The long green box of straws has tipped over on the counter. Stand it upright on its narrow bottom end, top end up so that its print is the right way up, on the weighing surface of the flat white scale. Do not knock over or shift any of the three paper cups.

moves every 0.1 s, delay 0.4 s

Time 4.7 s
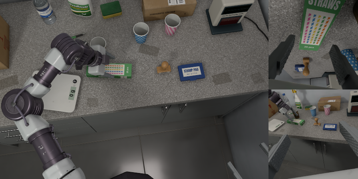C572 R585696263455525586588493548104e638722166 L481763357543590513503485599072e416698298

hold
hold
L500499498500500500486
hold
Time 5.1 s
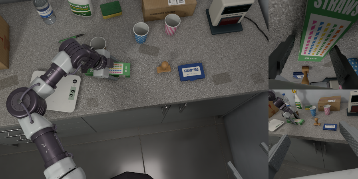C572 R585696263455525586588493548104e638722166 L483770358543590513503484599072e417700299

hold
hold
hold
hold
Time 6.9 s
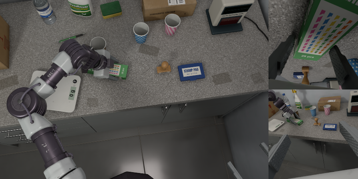C572 R585696263455525586588493548104e638722166 L483770358543590513503485599073e417700299

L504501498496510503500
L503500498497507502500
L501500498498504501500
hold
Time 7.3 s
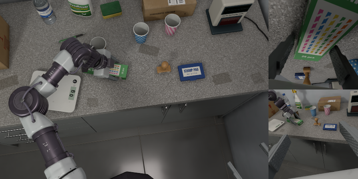C572 R584696263455525586588493548104e638722166 L484771358542590508509487599073e422700302

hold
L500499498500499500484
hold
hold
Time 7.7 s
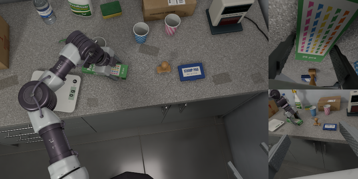C572 R585696263455525586588493548104e638722166 L485771357540592501519491598073e426699305

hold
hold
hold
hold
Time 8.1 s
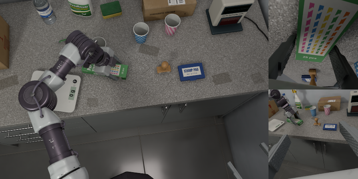C572 R585696263455525586588493548104e638722166 L485771357540592501518491598062e426699304

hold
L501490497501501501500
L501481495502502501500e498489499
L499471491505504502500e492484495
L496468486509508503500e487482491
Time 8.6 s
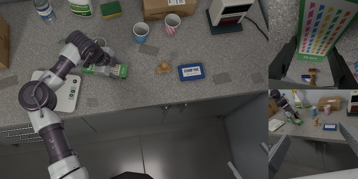C572 R585696263455525586588493548104e638722166 L485771357540592501518491598060e426699304

L489470483514513505500e478489486
L482477482517516506500e473495482
L475483483520518507500e469502478
L471488484520519507500e468509476
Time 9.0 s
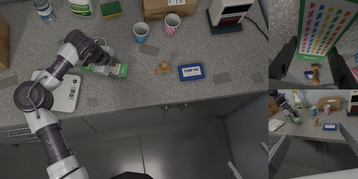C572 R585696263455525586588493548104e638722166 L484762355538592505524485596060e422693302

R500500499 L468491485520519507500
L467491487520519507500
L466491489520519508500
L466491491520519508500
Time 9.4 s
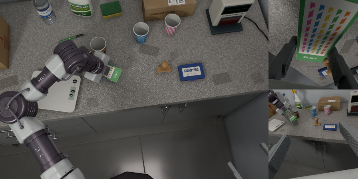C572 R585696263455525586588493548104e638722166 L475754348532592521548465580060e409694293

L466493493520518507500
L465493494520519507500e471515456
L465493495521519507500e472510450
L465493495521519508500e475508448
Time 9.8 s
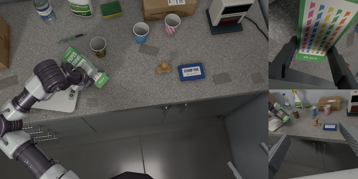C572 R585696263455525586588493548104e637722166 L461751344531587538571452552060e396702279

L465494496521519507500e480516448
L465495496521519507500
L466496496521519507500
L466498495520518507500
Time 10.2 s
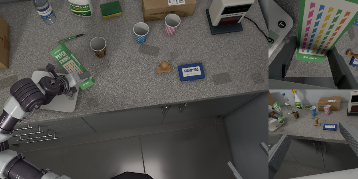C572 R584696263455525586588493548104e637722166 L447749342535577553585450517060e385707260

L466499495520519507500
L466499494521519507500
L467500493521519507500e500514474
L468501492521518507500e501511480
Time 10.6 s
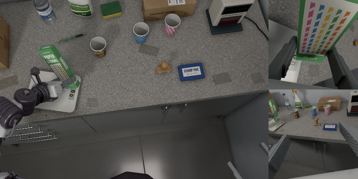C572 R584696263455525586588493548104e637722166 L433748341543564563589459480060e380715240

L471502492520517507500e500505487
L474503492519516507500e499499493
L480507493515513506500e499499499
L485511494512511504500
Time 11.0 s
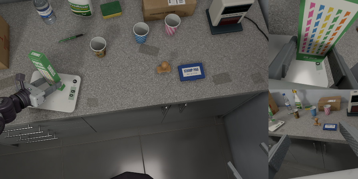C572 R584696263455525586588493548104e637722166 L419748338555550567583478448060e380720229

L491513496507507503500
L496512497503503502500
L500507498
hold
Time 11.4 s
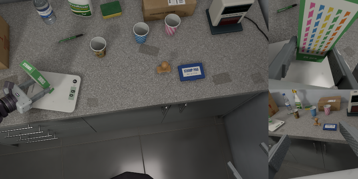C572 R584696263455525586588493548104e637722166 L410751336565540565572498430060e380720227

hold
hold
L500499499
L500501499
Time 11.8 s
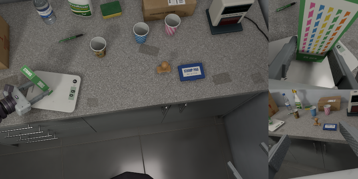C572 R585696263455525586588493548104e637722166 L409755336566540564570501428060e380720227

L500503499
L500504499
L500504499
L500503498
L500503498
L500503498
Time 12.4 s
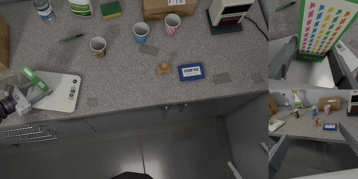C572 R585696263455525586588493548104e637722166 L409756336566540564570501428060e380721228

L500503499
L500502499
L500499499
hold
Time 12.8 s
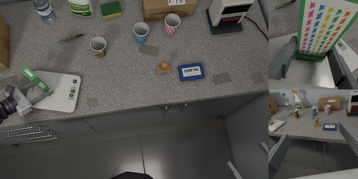C572 R585696263455525586588493548104e637722166 L409758336566540564570501428060e380721228

hold
hold
hold
hold
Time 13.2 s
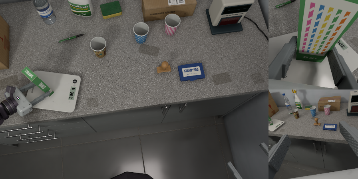C572 R585696263455525586588493548104e637722166 L409758336566540564570501428060e380722228

L500499498501500500515
hold
hold
L501498499
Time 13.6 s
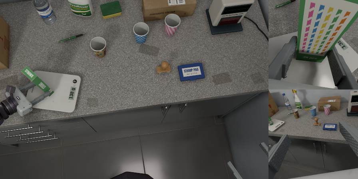C572 R585696263455525586588493548104e637722166 L409758336566540564570501428060e380721228

L500498499500501500529
L496496495
L491493490500500500500
L484488483
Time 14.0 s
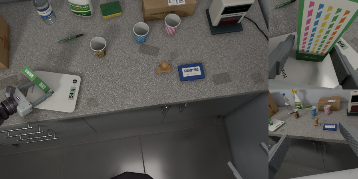C572 R584696263455525586588493548104e637722166 L409758336566539565570501428075e380722227

L479485478
L475480474
L474477472
L475476473
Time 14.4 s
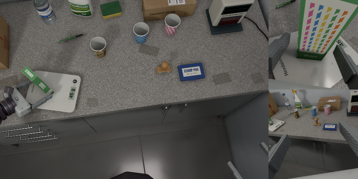C572 R585696264455525586588493548104e637722166 L407757333566539564569501428101e380719225

L476476475
L480479480
L485482484
L492489491
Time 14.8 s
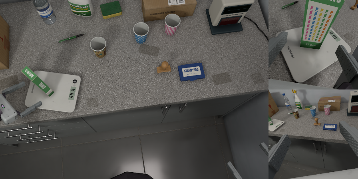C572 R584696263455525586588493548104e637722166 L396749323566539564569501428104e379711218

L497495496
hold
hold
hold
